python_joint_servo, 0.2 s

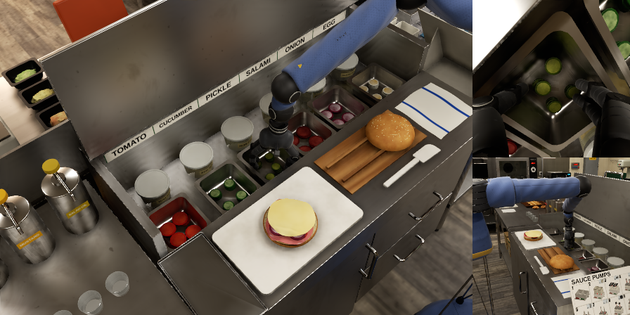R joints 93 14 -123 79 -54 4 131, 884 -22 42, 11 5 -99, 89 43 12, 86, tips 0 -54 176, 15 55 178, -15 54 178. Torso joints 779. Base. Camera 342 898 1369, 39 -51 -77, -84 -53 -7
arm.servo_j([1.619, 0.247, -2.138, 1.372, -0.940, 0.068, 2.282])
arm.gripper.move(0.086)
arm.move_thumb(0.000, -0.054, 0.176)
arm.move_index(0.015, 0.055, 0.178)
arm.move_middle(-0.015, 0.054, 0.178)
torso.move(0.779)
base.move(0.000, 0.000, 0.000)

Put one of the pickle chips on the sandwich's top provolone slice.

arm.servo_j([1.630, 0.218, -2.140, 1.332, -1.007, 0.147, 2.270])
arm.gripper.move(0.076)
arm.move_thumb(0.000, -0.048, 0.176)
arm.move_index(0.015, 0.050, 0.178)
arm.move_middle(-0.015, 0.049, 0.178)
